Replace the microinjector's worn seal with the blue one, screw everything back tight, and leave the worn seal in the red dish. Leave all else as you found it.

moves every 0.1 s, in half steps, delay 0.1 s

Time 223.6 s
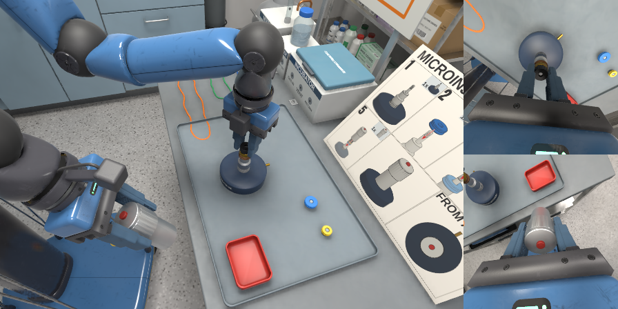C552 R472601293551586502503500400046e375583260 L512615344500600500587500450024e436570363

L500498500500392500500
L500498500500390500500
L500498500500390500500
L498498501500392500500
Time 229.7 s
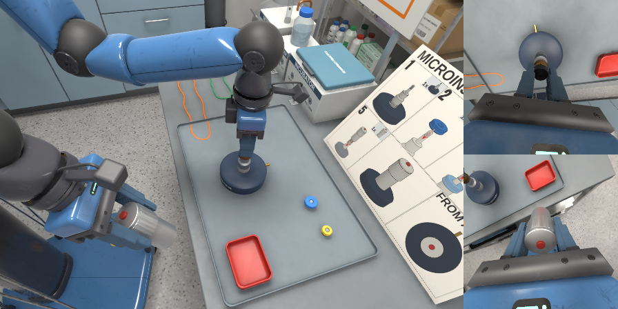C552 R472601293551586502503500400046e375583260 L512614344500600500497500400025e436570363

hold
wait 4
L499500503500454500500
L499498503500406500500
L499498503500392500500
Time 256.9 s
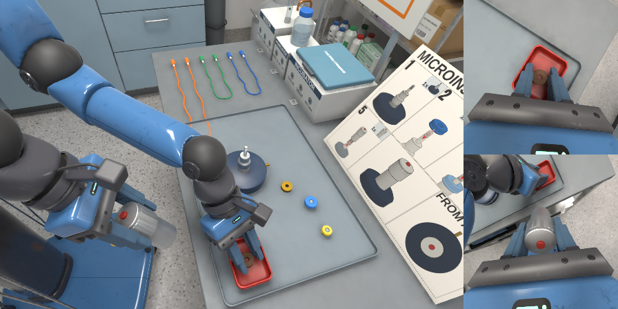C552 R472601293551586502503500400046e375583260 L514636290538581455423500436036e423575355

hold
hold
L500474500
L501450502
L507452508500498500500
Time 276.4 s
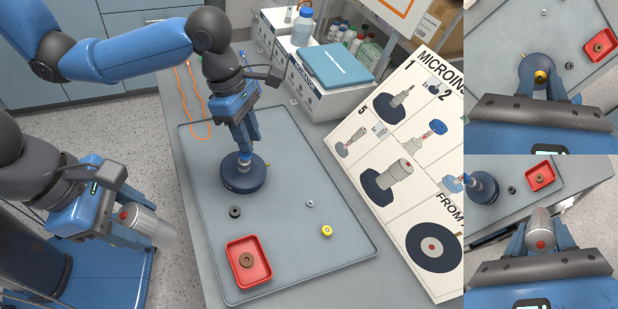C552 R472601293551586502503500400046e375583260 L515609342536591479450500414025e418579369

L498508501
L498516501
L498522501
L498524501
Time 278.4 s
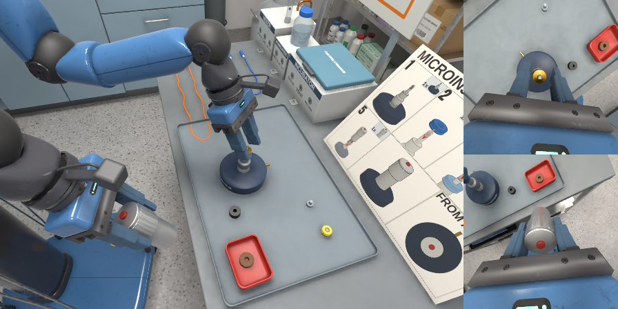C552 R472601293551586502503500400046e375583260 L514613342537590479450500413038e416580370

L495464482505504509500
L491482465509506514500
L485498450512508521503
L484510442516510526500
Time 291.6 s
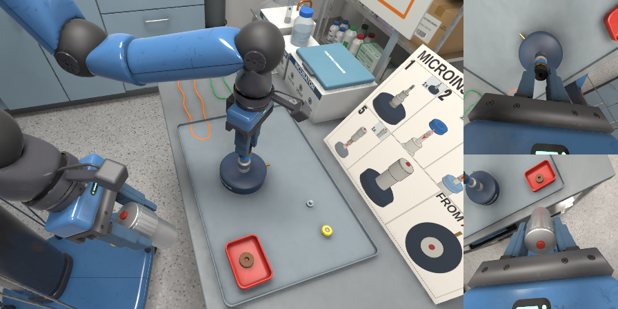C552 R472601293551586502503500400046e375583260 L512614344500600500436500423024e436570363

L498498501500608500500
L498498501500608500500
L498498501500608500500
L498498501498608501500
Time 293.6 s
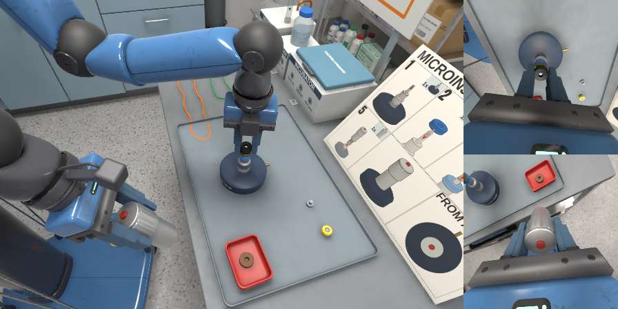C552 R472601293551586502503500400046e375583260 L512614344500600500600500494024e436570363

L497498499500608500500
L497498499500608500500
L497498499500610500500
L497498499500610500500
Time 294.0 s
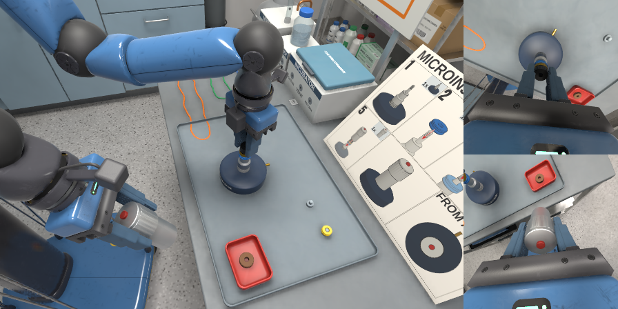C552 R472601293551586502503500400046e375583260 L512614344500600500562500422024e436570363

L497498499500602500510
L497498499500562500508
L498498501500520500500
hold
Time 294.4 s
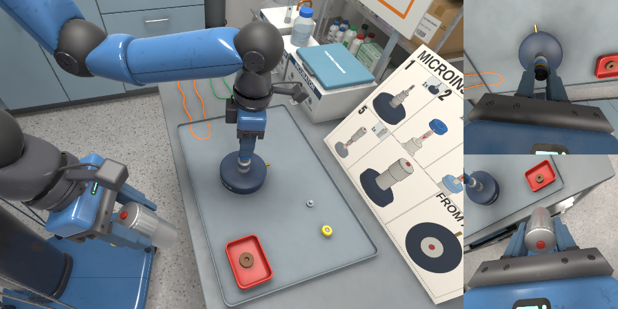C552 R472601293551586502503500400046e375583260 L512614344500600500497500400030e436570363

L498500501500492500500
L500500500500454500500
L500500500500412500500
L500500500500394500500
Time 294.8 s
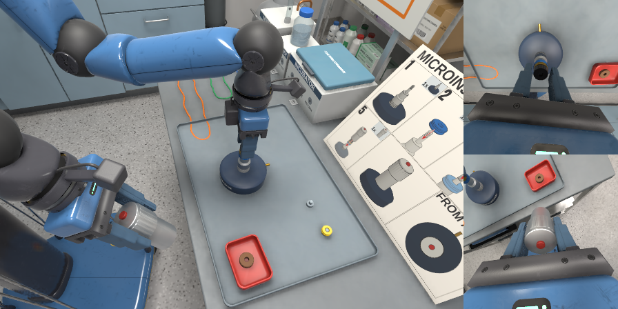C552 R472601293551586502503500400046e375583260 L512614344500600500513500401032e436570363

L500500500500392500500
L498498501500392500500
L498498501501390502500
L500500500501390502500
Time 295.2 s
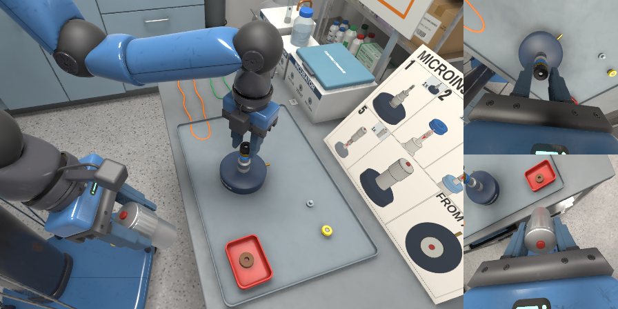C552 R472601293551586502503500400046e375583260 L512614344500600500587500451032e436571363

L500500500500392500500
L500500500500392500500
L500498500500392500500
L500498500500390500500
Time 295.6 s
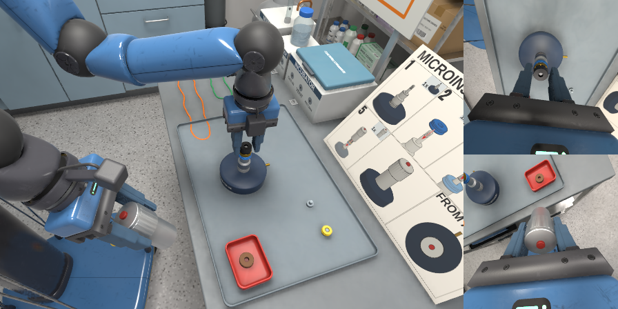C552 R472601293551586502503500400046e375583260 L512614344500600500595500531032e436570363

L497500499500392500500
L498500501500392500500
L500498500500390500500
L500498500500390500500
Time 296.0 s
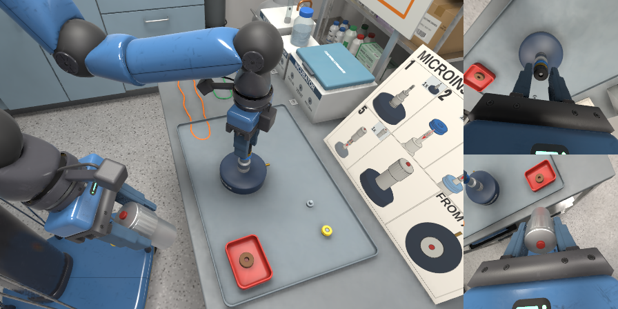C552 R472601293551586502503500400046e375583260 L512614344500600500540500592032e436570363

L500500500500392500500
L500500500500392500500
L498500501500390500500
L498498501500392500500
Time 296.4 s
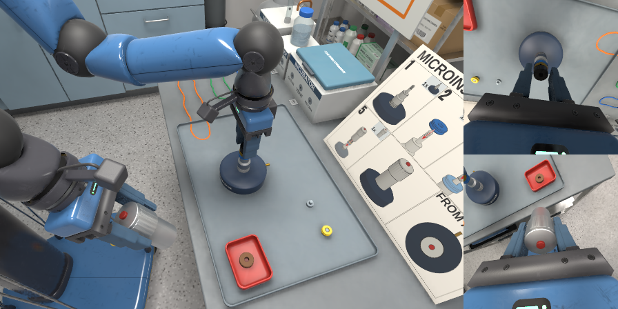C552 R472601293551586502503500400046e375583260 L512614344500600500459500591032e436570363

L500498500500392500500
L500498500500390500500
L500500500500390500500
L500500500500392500500
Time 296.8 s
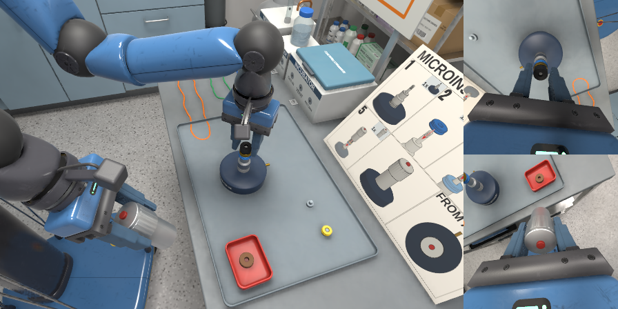C552 R472601293551586502503500400046e375583260 L512614344500600500405500530032e436570363

L500500500500392500500
L498500501500392500500
L498498501500390500500
L500498500500390500500
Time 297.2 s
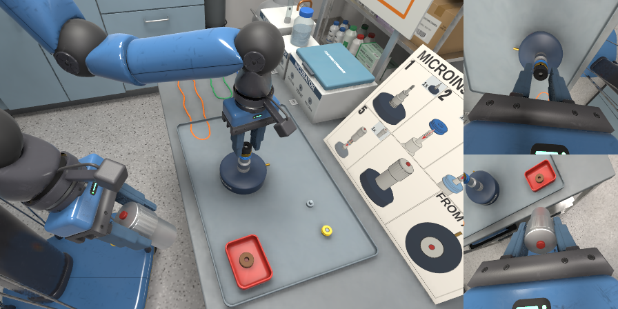C552 R472601293551586502503500400046e375583260 L512614344500600500414500450032e436570363

L500500500500398500500
L500500500500438500500
hold
L500498500502498499500
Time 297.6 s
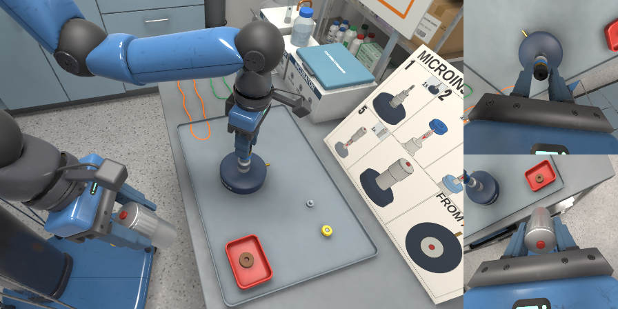C552 R472601293551586502503500400046e375583260 L512614344500600500457499410032e436570363

L497500499502500499468
hold
hold
hold
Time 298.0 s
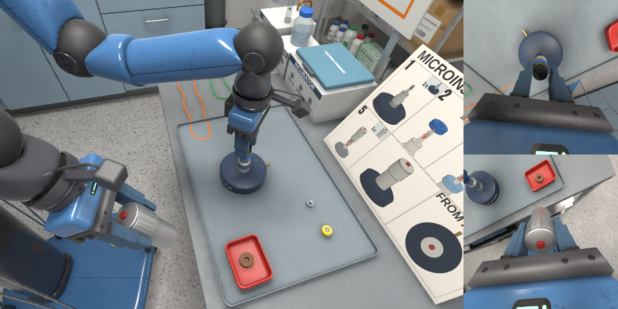C552 R472601293551586502503500400046e375583260 L512614344500600500457500410032e436570363

hold
L500498500
hold
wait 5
L502498499498546501500
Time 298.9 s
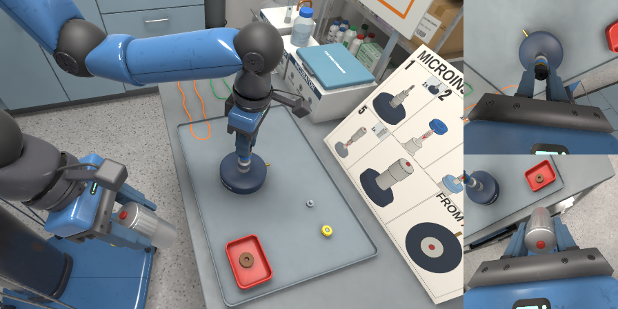C552 R472601293551586502503500400046e375583260 L512614344500600501457501410024e436570363

L502498499498594501500
L502498499498608501500
L500498500498610501500
L500498500498610501500
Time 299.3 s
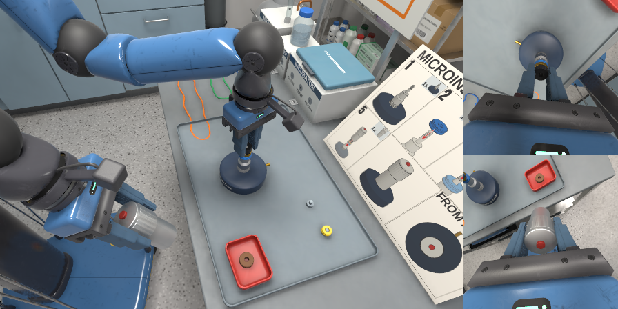C552 R472601293551586502503500400046e375583260 L512614344500600501416500446024e436570363

L500498500498608501500
L500498500498608501500
L499498498500610500500
L499498498500610500500
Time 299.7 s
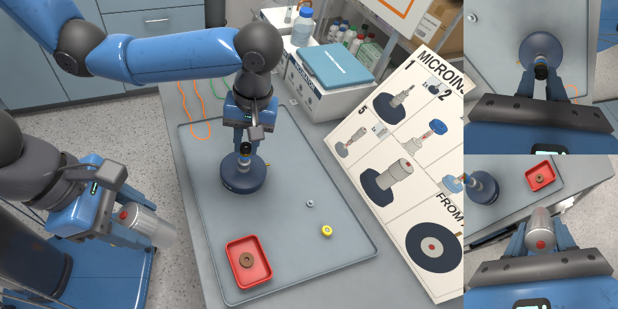C552 R472601293551586502503500400046e375583260 L512614344500600500404500527024e436570363

L500498500500608500500
L500498500500608500500
L500498500500610500500
L500498500500610500500
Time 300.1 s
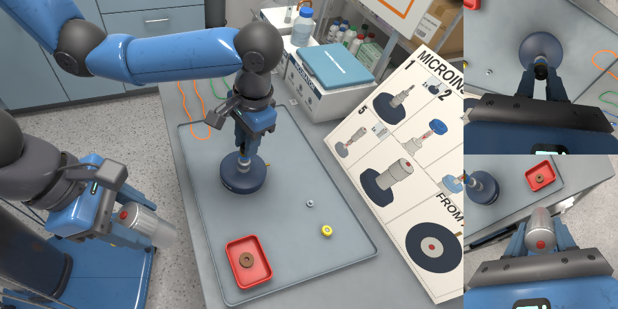C552 R472601293551586502503500400046e375583260 L512614344500600500455500589024e436570363

L500498500500608500500
L500498500500608500500
L500498500500610500500
L500498500500610500500
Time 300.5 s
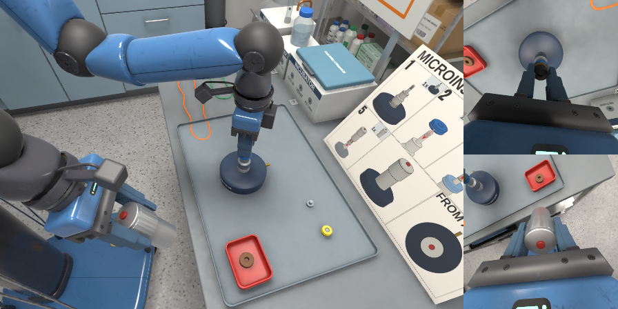C552 R472601293551586502503500400046e375583260 L512615344500600500526500596024e436570363

L500498500500610500500
L500498500500610500500
L500498500500608500500
L500498500500608500500
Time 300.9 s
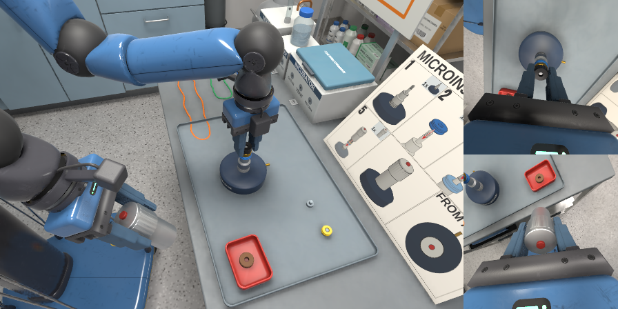C552 R472601293551586502503500400046e375583260 L512615344500600500594500534024e436570363

L500498500500608500500
L500498500500610500500
L500498500500608500500
L500498500500608500500
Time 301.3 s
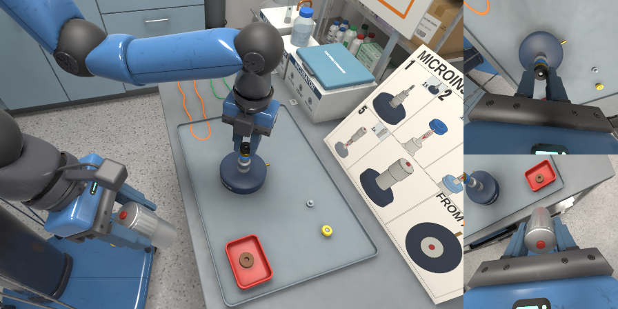C552 R472601293551586502503500400046e375583260 L512615344500600500589500454024e436570363

L500498500500610500500
L500498500500610500500
L500498500500600500510
L500498500500562500508
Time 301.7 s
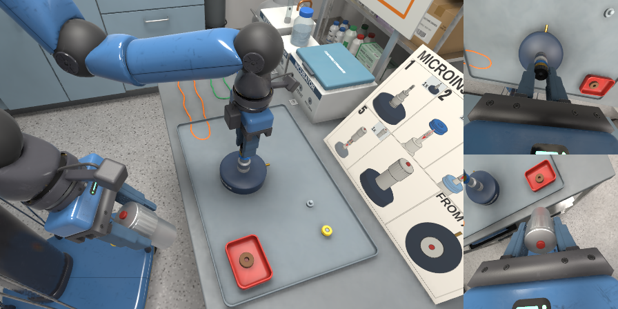C552 R472601293551586502503500400046e375583260 L512615344500600500525500403024e436570363

L500498500500522500500
hold
L500500500500494500500
L500500500500460500500
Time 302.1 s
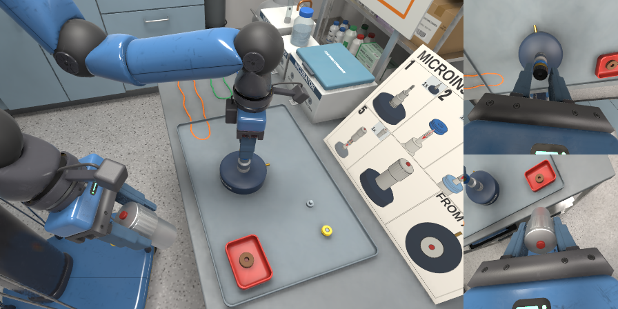C552 R472601293551586502503500400046e375583260 L512614344500600500497500400032e436570363

L498500501500426500500
L498498501500410500500
L500498500500408500500
L500500500500408500500
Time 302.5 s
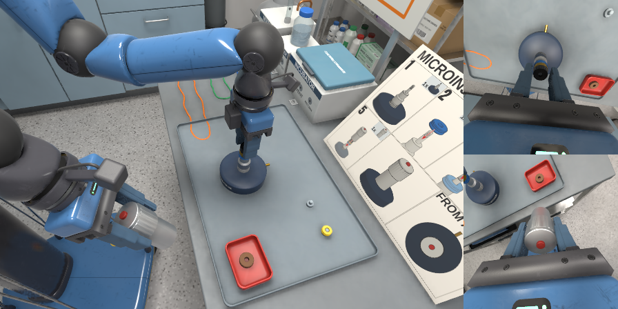C552 R472601293551586502503500400046e375583260 L512614344500600500543500410032e436570363

L498500501500410500500
L498500501500410500500
L500500500500408500500
L500500500500408500500
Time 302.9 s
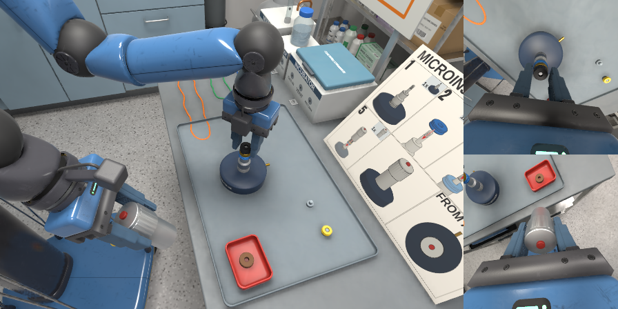C552 R472601293551586502503500400046e375583260 L512614344500600500591500459032e436570363

L500498500500410500500
L500498500500410500500
L500498500500414500500
L498500501500448500500
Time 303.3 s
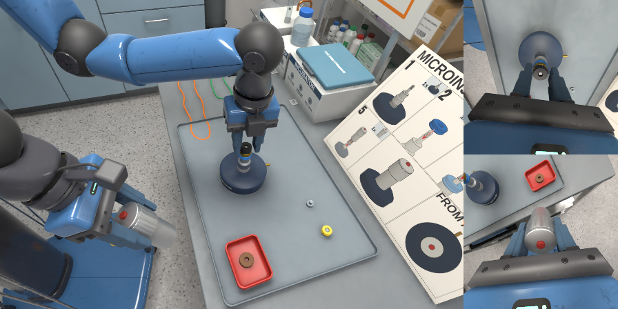C552 R472601293551586502503500400046e375583260 L512614344500600500596500527032e436570363

L498500501500482500500
hold
L500498500500500500468
hold
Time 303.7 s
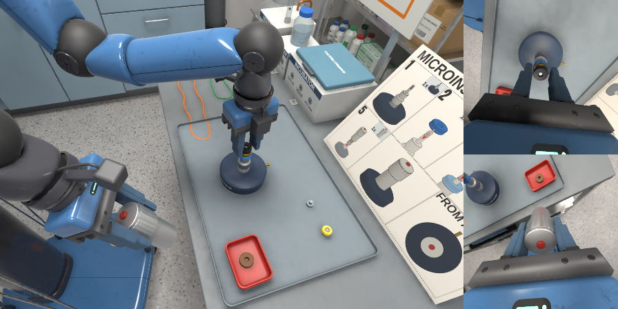C552 R472601293551586502503500400046e375583260 L512615344500600500587500550032e436570363

hold
hold
hold
hold
L500500500500540500500
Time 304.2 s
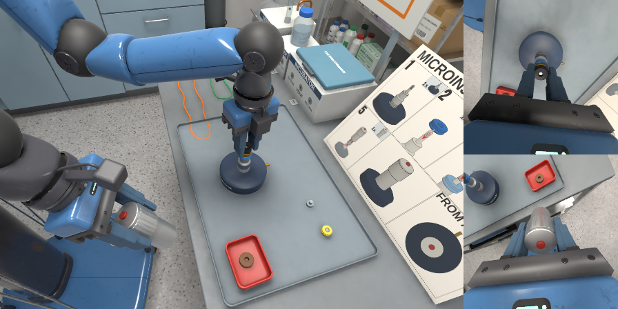C552 R472601293551586502503500400046e375583260 L512614344500600500587500549024e436570363

L500500500500578500500
L500500500500590500500
L500500500500590500500
L500502500500590500500
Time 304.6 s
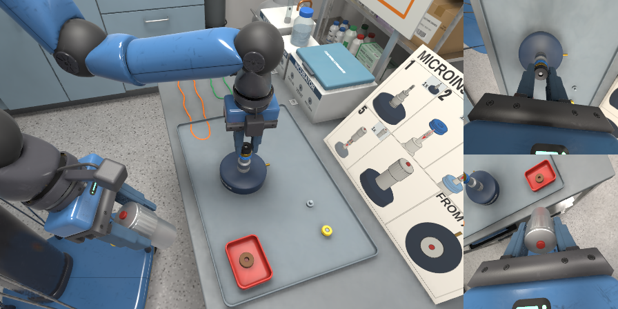C552 R472601293551586502503500400046e375583260 L512614344500600500600500505024e436570363

L500502500500590500500
L500502500500586500500
L500502500500578500500
L500502500500562500500
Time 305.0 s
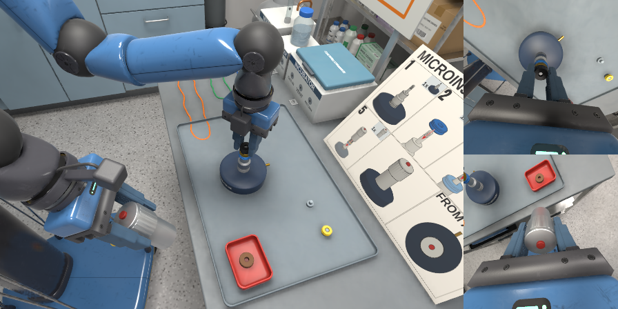C552 R472601293551586502503500400046e375583260 L512614344500600500581500441024e436570363

L500502500500546500500
L500502500500532500500
L500502500500522500500
L500502500500514500500
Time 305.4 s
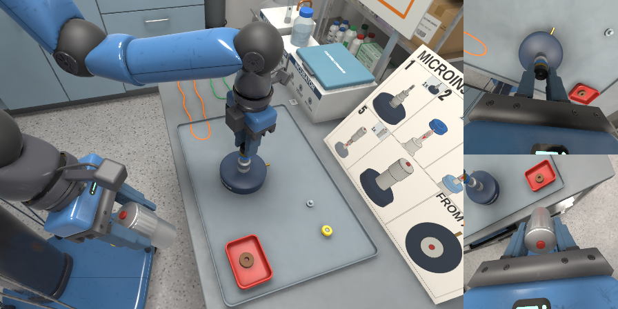C552 R472601293551586502503500400046e375583260 L512614344500600500554500416024e436570363

hold
hold
L500502500500500500513
hold
hold
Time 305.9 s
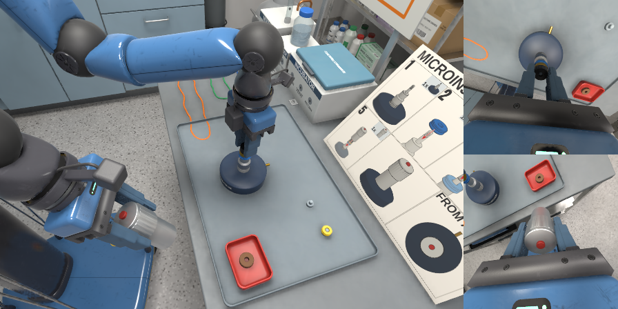C552 R472601293551586502503500400046e375583260 L512614344500600500549500413024e436570363

hold
L500500500
hold
hold
hold
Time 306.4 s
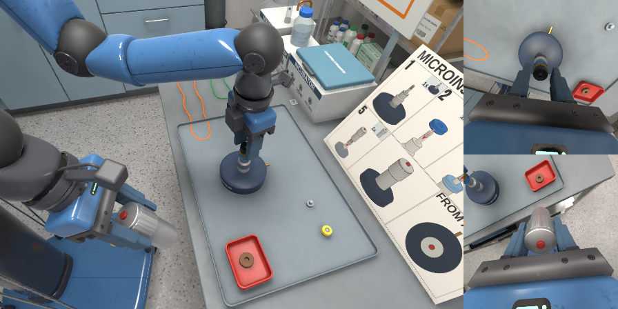C552 R472601293551586502503500400046e375583260 L512615344500600500549500413037e436570363

L500476500
R501498502 L499454503
R509498512499498503500 L492454514501500497500
R518498525498494507500 L485468529503500492500
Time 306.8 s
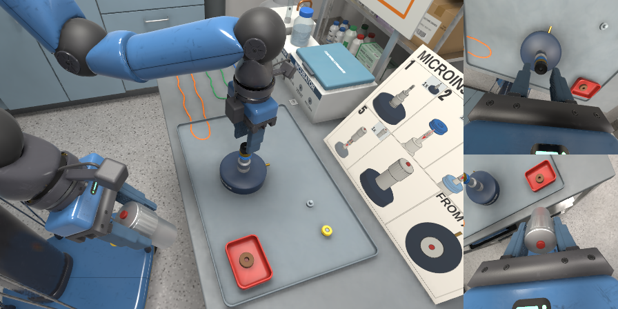C552 R472601293551586502504500400046e376583260 L512608344501600500549500413037e437570363

R532496544501492513500 L474482555508500486500
R544492560500490517500 L462490579512498480500
R552490570497488520500 L456494592515496477500
R556490575497486520500 L455494594515498477500
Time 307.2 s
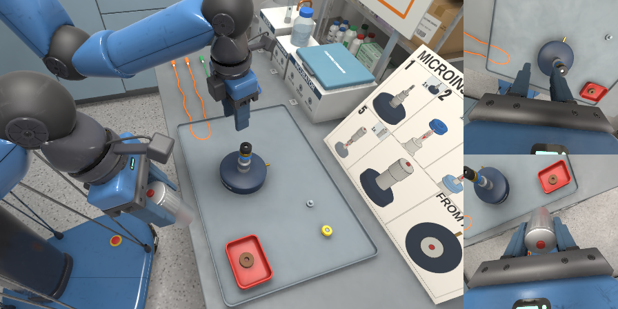C552 R479601302543590504509500400046e390584267 L507605355511599505550499413037e427575367

R556490575498486522500 L455494594515498477500
R556490573496486523500 L453492595515496477500
R556488573495486521500 L454492593515496477500
R556488573497486520500 L455492590516498479500
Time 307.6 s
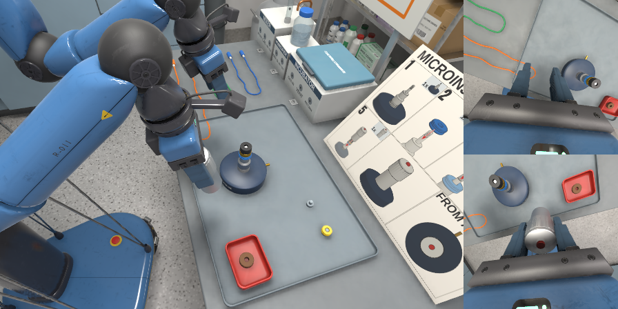C552 R493599320524597505521500402046e415580281 L496603379530594517552499415037e409582373

R556488573495488521500 L462492579514498482500
R558490572495488519500 L469494563511498485500
R554490567494488517500 L480496542508498488500
R546492559496488517500 L488498524
